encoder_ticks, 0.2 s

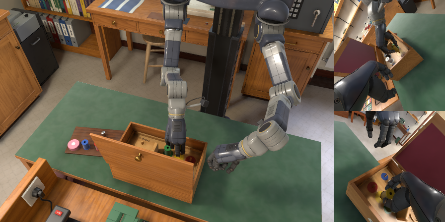R joints -17 47 -10 72 4 -82 6, 604 27 136, 0 0 -100, 93 37 0, 21, tips 15 28 124, 24 63 126, 7 65 125, -10 42 56, -22 41 51. L joints 24 74 -41 40 76 -90 -85, 656 205 187, 20 1 -98, -5 100 0, 30, tips 15 -24 124, 24 -70 126, 6 -69 125, -10 -40 66, -22 -39 60. Torso joints 582. Base. Camera 1179 239 1040, -61 -28 -75, -40 92 -2
1852,2585,1930,2869,2097,1117,2118,21,15,28,124,24,63,126,7,65,125,-10,42,56,-22,41,51,2322,2886,1585,2508,2913,1026,1085,30,15,-24,124,24,-70,126,6,-69,125,-10,-40,66,-22,-39,60,582,0,0,2048

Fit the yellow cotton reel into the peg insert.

1852,2582,1930,2864,2097,1124,2117,6,16,42,121,23,57,124,6,58,122,-10,42,57,-21,41,51,2322,2886,1585,2508,2913,1026,1085,30,15,-24,124,24,-70,126,6,-69,125,-10,-40,66,-21,-39,60,582,0,0,2048
